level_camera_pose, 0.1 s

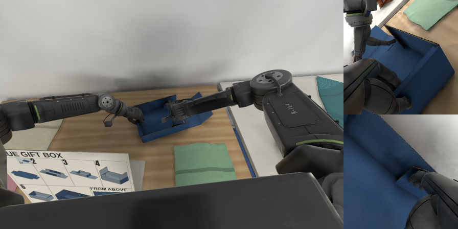R -3 614 386, 0 100 0, -33 0 94, 81, tips 18 -32 88, 18 108 91, 3 110 91, -10 111 88, -26 105 70. L -172 585 322, -1 100 0, -99 -1 -16, 3, tips 13 -31 104, 18 -48 105, 4 -47 105, -10 -44 102, -22 -42 90. Base. Head -6 57. Camera 648, 0 84 54, 100 0 0
R499654347500600500467500594081t500500500i500500500m500500500r500500500l500500500 L457646330499600500401499484003t500500500i500500500m500500500r500500500l500500500 B500500500 E500500

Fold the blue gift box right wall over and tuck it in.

Rt500491489i500501499m500501500r500499500l500501499 L457647330499600499401499485000t497465479i498524487m500506498r500503499l501501499
